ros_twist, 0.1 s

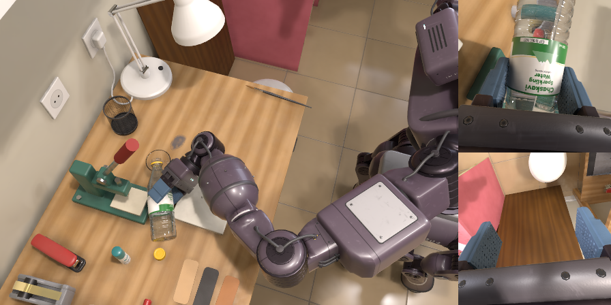R 599 -397 320, 0 0 -100, 0 100 0, 94. L 825 412 104, 44 85 -30, 23 22 95, 59. Camera 545 699 1043, 15 -44 -89, -95 -31 -1

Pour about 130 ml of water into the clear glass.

right_twist: {linear: {x: 0.000, y: 0.000, z: 0.000}, angular: {x: 0.00, y: 0.00, z: 0.00}}
right_gripper: {position: 0.094}
left_twist: {linear: {x: -0.005, y: 0.001, z: -0.002}, angular: {x: 0.14, y: 0.03, z: 0.00}}
left_gripper: {position: 0.055}
